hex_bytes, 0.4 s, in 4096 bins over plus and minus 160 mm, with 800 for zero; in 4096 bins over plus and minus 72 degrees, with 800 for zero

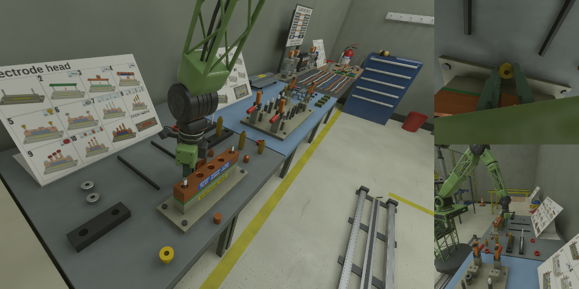R -34 426 450, 0 100 0, 13 0 99, 27. Base. Camera 446, 7 55 83, 99 -12 0

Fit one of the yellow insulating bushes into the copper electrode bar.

8027FF681800800800FED800800800
